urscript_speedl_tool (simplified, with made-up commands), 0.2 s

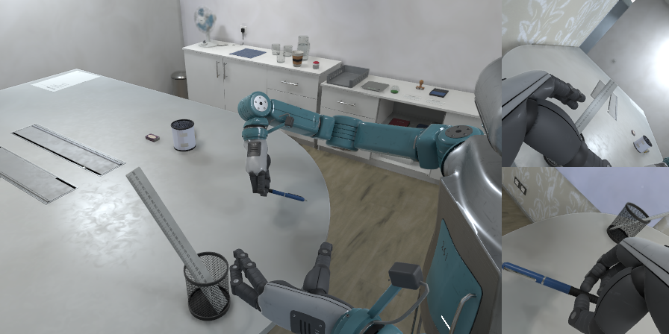R 31 573 829, 19 98 -4, -24 0 -97, 0, tips 18 35 106, 19 55 108, 6 44 68. L 39 373 393, -4 12 99, 99 -10 5, 96, tips 15 12 123, 21 -106 124, 4 -106 125. Camera 642, -1 51 86, 100 1 0

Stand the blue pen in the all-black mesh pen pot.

right: speedl(in_tool([-0.004, 0.148, -0.164, -0.02, -0.61, 0.04]), a=5)
right: rq_move(254)
right: set_thumb([0.000, 0.000, 0.000])
right: set_index([0.000, 0.000, 0.000])
right: set_middle([0.000, 0.000, 0.000])
left: speedl(in_tool([0.000, 0.000, 0.000, 0.00, 0.00, 0.00]), a=5)
left: rq_move(0)
left: set_thumb([0.000, 0.000, 0.000])
left: set_index([0.000, 0.000, 0.000])
left: set_middle([0.000, 0.000, 0.000])
